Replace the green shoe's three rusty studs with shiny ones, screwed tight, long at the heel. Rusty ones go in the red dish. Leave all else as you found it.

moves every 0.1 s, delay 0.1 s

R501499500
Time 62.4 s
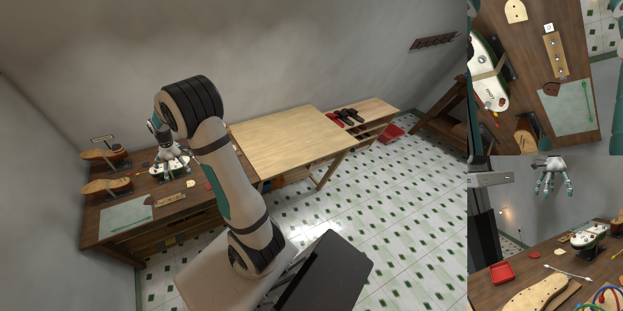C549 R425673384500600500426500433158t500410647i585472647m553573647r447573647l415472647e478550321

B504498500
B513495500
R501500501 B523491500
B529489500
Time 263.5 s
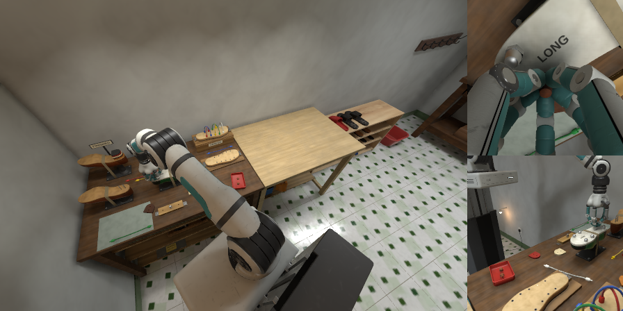C549 R384713394500600500546500411009t500488646i512496647m508511646r493511646l488496647e448595337

hold
hold
Ri493502497m497493497r505495497l507504496
R501500499t500502499i497501499m499497499r502498499l503502499
R501499499499500501500t500499500i501500500m500500499r500500499l499500500
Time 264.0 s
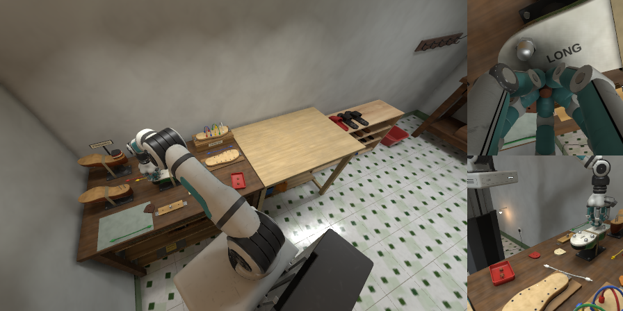C549 R384713394500600501558500418010t500488646i512496647m508511647r492511647l488496647e449595337

R502499499499504501500m500500499r500500499
R502499500500522500500t500499500m500501500r499501500
R501499500500540500500t500499500i501500500m501501500r499501500l499500500
R501499499500548500500t500498500i502500500m501502500r499502500l498499500
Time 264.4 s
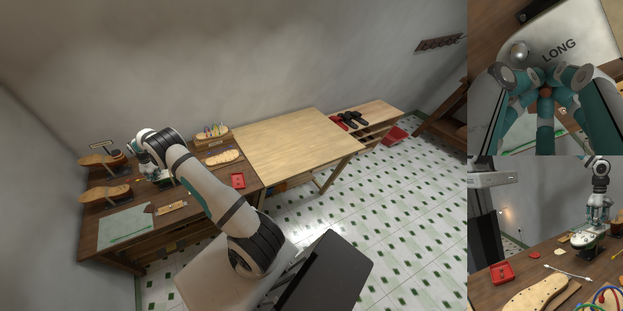C549 R384713394500600500529500404013t500486647i513495647m509512647r492512646l487496647e449594337

R502499500500550500500t500497500i503499500m502503500r499502500
R502499500500551500500t500498500m501502500r499501500
R502499500500551500500m501500500l498499500
R501499500500550500500
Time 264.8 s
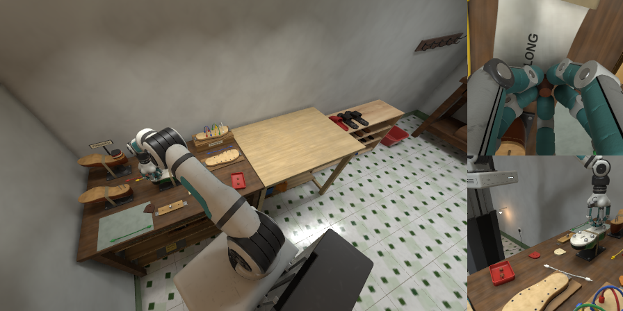C549 R384713393500600500453500412017t500484647i516495647m510514646r491514646l485495647e449594337

R501499500500550500500t500499500
R501499500500550500500
R502499500500550500500
R502499499500550500500
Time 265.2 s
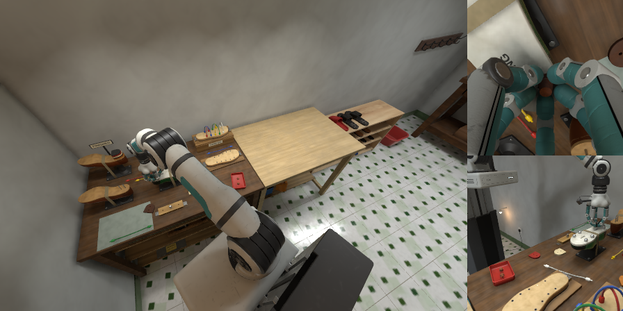C549 R384713394500600500405500469017t500483647i516495647m510513646r490513646l483495647e449595337

R502498499500551501500
R501498500500551501500
R501499501500550500500
R501500500500550500500i500500499
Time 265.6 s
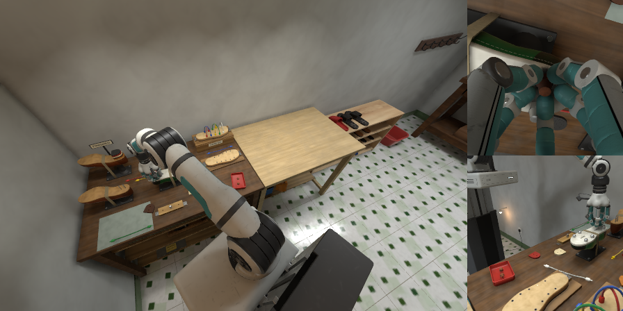C549 R384713394500600500410500544017t500483647i516495647m510513646r490513646l483495647e449594337

R501499500500550500500
R502498500500550500500
R502499500500550500500
R502499499500551501500
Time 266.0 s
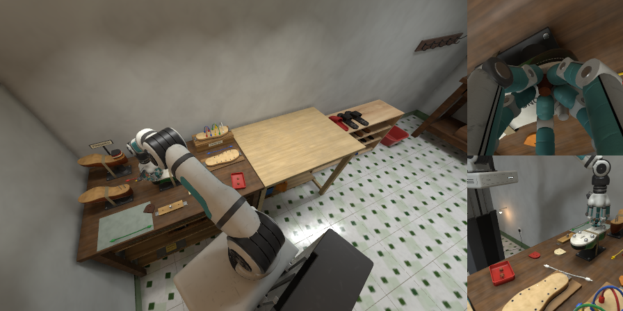C549 R384713394500600500467500594017t500483647i516495646m510513646r490513646l483495647e449595337

R501499499500551501500
R501499500500550500500
R501499500500550500500
R502499500500550500500
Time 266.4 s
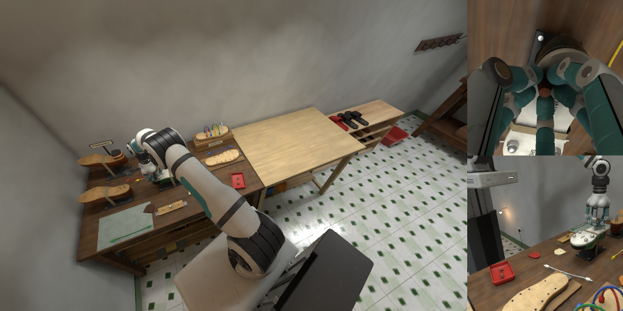C549 R384713393500600500542500591017t500483647i516495646m510513646r490513646l483495647e449594337

R502498500500550500500
R502499500500551500500
R501499500500551501500
R501499500500550501500
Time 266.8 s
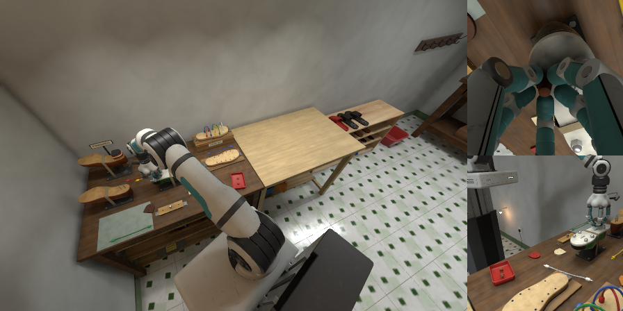C549 R384713393500600500594500535017t500483647i516495646m510513646r490513646l483495647e449594337

R502498500500550500500
R502499500500550500500
R501499500500545500500t500502500i499501500m499499500r501499500l503501499
R501500499500527500500t500505500i496501500m497497500r502497500l506502499
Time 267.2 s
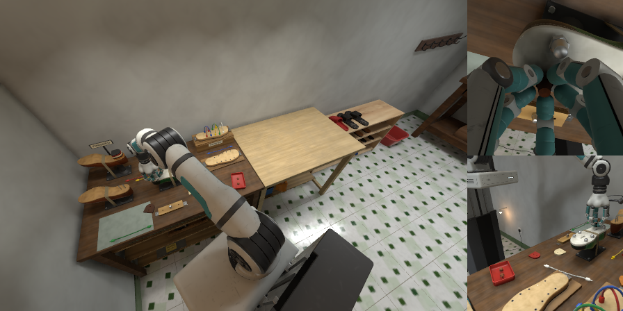C549 R384713394500600500593500463017t500483647i516495646m510513646r491513646l484495647e449595337

hold
R502501500t500505500i496501500m497496500r502496500l505502500
R502501500500494500500t500500499i496502500m500500499r499500500l499500500
R502501500500475500500t500502499i499501499m499498499r501498499l502501499
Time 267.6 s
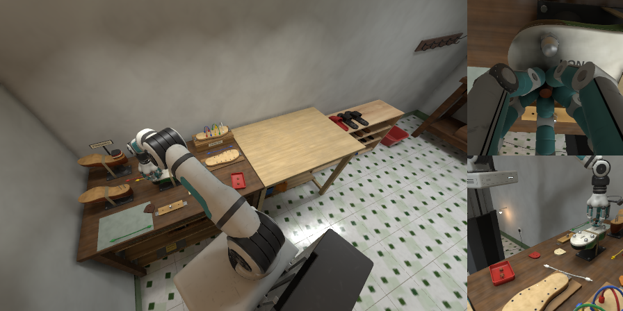C549 R384713394500600500591500459012t500487647i513496647m508512647r492512647l487496647e449595337

R502502500500458500500t500506497i494502496m496494496r504494496l508503495
R502501500500450500500t500507497i493501496m495493496r506493496l510504495
R502501500500449500500
R502501500500449500500r506494496
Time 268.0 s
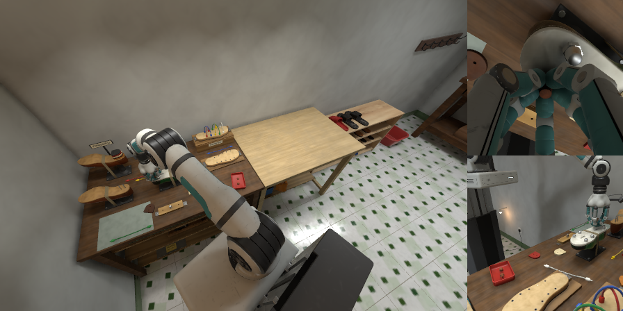C549 R384713394500600500596500526010t500488647i512497646m508511646r492511647l488496647e449595337

R502501500500448500500
R502501500500448500500
R502501500500449500500
R502501501500449500500
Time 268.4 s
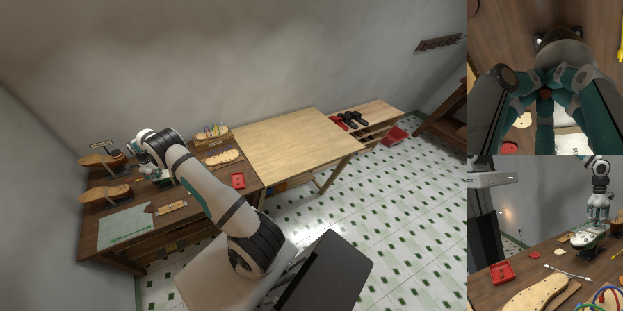C549 R384713394500600500550500586010t500488647i512496646m508511646r492511647l488496647e449595337

R502501501500448500500
R502501501500448500500
R501501501500449500500
R501501500500449501500i494500497l508505495
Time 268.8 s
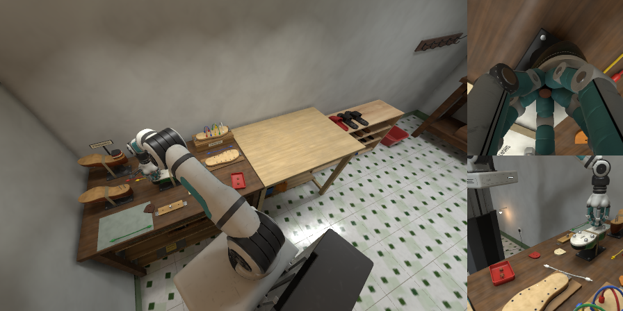C549 R384713394501600500476500597009t500488647i512496646m508510646r492511646l488495647e448595337

R501501500500449501500
R502501500500449500500
R501501500500448500500
R501501500500448500500
